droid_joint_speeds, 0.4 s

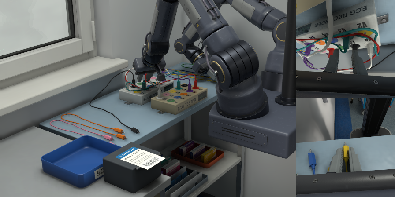R joints 4 68 -15 71 -11 95 -1, 387 -270 16, -83 0 -56, 0 100 0, 13. L joints -26 46 -17 112 -24 -13 7, 546 38 86, 58 -34 -74, 50 87 0, 25. Torso joints 520. Base. Camera -616 1417 707, 59 -72 -36, -78 -63 -3

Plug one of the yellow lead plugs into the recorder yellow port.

[0.00, 0.00, 0.00, 0.00, 0.00, 0.00, 0.00, 1.00, 0.00, 0.00, 0.00, 0.00, 0.00, 0.00, 0.00, 1.00, 0.000, 0.000, 0.000, 0.000]
